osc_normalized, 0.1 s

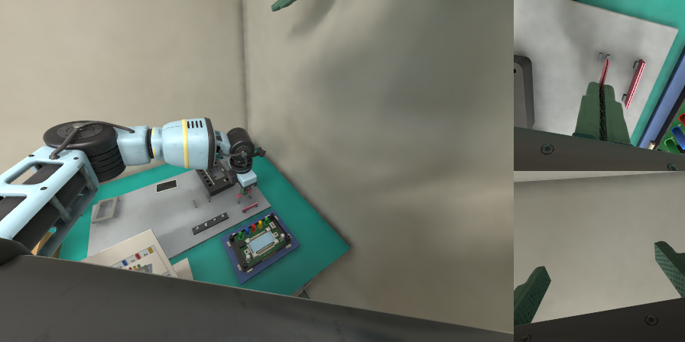R 632 53 1461, 76 56 -33, -17 -33 -93, 110. L 499 109 926, 1 0 -100, -79 -61 -1, 3. Base. Camera 127 11 1418, 69 9 -71, 14 -99 0

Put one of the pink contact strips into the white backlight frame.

[0.000, 0.000, 0.000, 0.000, 0.000, 0.000, -1.00, -0.015, -0.008, 0.059, 0.000, 0.000, 0.000, 1.00, 0.000, 0.000, 0.000]
